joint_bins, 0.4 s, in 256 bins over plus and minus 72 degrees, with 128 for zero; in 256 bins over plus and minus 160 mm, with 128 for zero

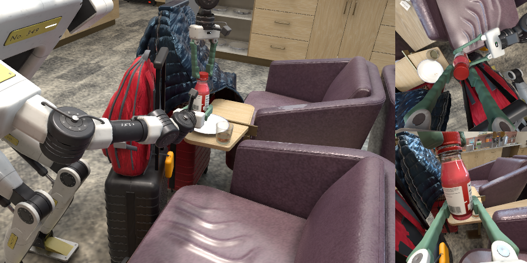R joints 101 -1 -90 63 -10 21 -124, 602 302 767, -2 98 -18, 100 3 4, 50. L joints -15 137 60 106 -72 24 -63, 595 314 899, 5 -10 -99, -56 -83 5, 39. Torso joints 244. Camera 958 -860 1361, -26 83 -49, 94 33 6

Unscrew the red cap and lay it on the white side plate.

128 128 128 128 128 128 128 85 125 127 134 127 123 127 201 60 128
